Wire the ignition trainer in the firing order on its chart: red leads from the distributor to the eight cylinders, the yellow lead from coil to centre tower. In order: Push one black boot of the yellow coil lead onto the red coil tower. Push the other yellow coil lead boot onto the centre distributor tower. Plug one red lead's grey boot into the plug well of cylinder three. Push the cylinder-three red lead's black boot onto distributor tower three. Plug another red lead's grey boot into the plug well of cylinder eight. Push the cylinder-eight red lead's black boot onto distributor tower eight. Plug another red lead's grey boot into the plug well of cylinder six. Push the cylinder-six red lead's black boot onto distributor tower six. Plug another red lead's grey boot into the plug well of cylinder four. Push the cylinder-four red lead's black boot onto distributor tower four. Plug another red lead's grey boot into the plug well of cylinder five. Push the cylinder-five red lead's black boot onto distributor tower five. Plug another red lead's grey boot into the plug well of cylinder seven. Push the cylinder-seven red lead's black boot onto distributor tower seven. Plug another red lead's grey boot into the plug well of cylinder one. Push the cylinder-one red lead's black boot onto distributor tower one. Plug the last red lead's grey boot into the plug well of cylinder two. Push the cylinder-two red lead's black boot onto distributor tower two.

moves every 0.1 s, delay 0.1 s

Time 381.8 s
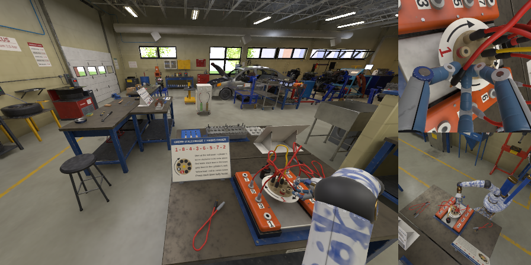C527 R620641366460575552563482575005t500485646i506505642m495507643e577566298

R503497502504504505500
R505495504509508510500
R506493504511509513500t500519490i485490490m515488489
R506493505511509513500t500521488i482489487m517487486
R506493506511510513500t500523486i480487484m520485483
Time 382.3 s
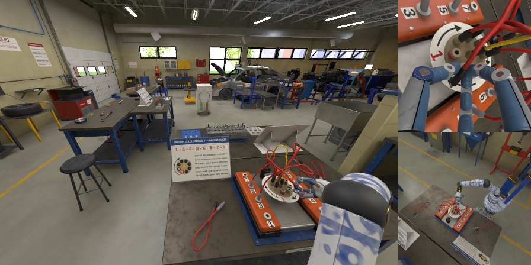C527 R622638368456561566574484565005t500485646i506505643m495507643e582567296

R506494506511510513500t500522487i481488485m518486484
R507495508511510513500t500519490i485490489m514488489e510507499
R507498512511510513500t500521489i482489487m516487487
R507500516511509512500t500523486i479488484m519485484
R506500517511509512500t500525485i478487482m520484482
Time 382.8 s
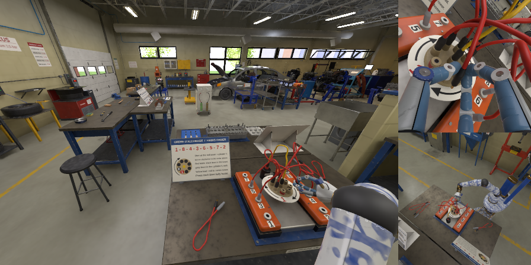C527 R625636374457536583587492548004t500485646i507504642m496506642e588571295

R506500518510509512500
R505501518509509510500
R502501517506506506500
R499501516t500522487i480489485m517486485
R498502516501501501500t500519490i484491490m513488490
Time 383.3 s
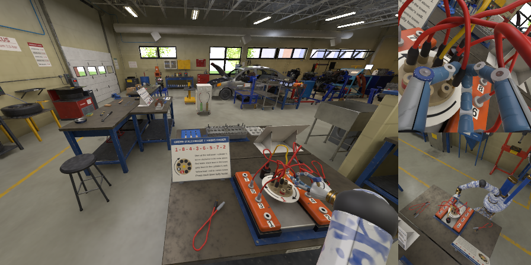C527 R627636383463520591593499538004t500485646i507504642m496507642e591576297

R498503516t500521488i481489487m516486487
R498502516t500524486i479488484m518484484
R498502515t500526485i477487482m520483482
R498501510t500525485m519483483
Ri478487483
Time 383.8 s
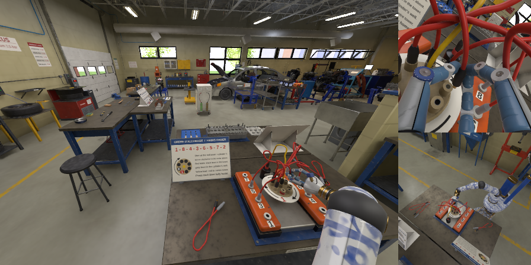C527 R626637391463519591593500538006t500484647i507504643m497509642e591579300

Rm518483484
hold
Rt500524486i479488484m517483484
R500500500498500502500
R500502500495500507500
R500504501493500512500
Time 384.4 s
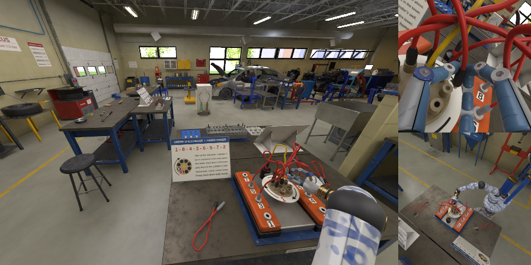C527 R626637391463520590593505537006t500484647i507504643m497509642e591579300

R500504501493500513500
R500504501493500511500
R499502501496500507500
hold
R500500500
